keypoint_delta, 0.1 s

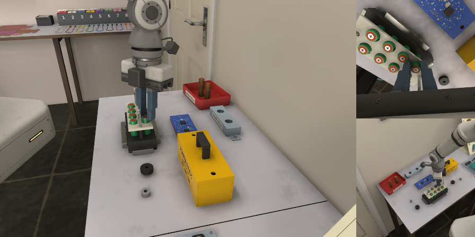R -77 281 533, -7 100 -6, 85 2 -53, 17. Base. Camera 1182, 0 49 87, 100 1 0

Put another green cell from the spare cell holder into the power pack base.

R499499500489501508515500492 B500500500
